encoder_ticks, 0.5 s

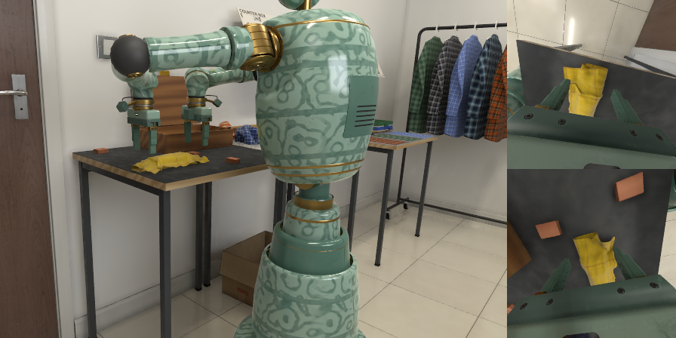R joints 92 -14 -100 73 -124 96 148, 410 141 876, 0 -1 -100, -100 0 0, 79. L joints 76 74 -82 117 107 -96 -17, 408 356 872, 0 -1 -100, 100 0 0, 76. Torso joints 298. Base. Camera -647 1052 1094, 64 -74 -22, -75 -66 4
3093,1892,911,2877,642,3146,3734,79,2912,2885,1114,3377,3267,956,1852,76,298,0,0,2048

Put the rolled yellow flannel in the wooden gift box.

3041,1877,885,2819,627,3103,3721,79,2860,2863,1102,3347,3197,1020,1826,76,298,0,0,2048
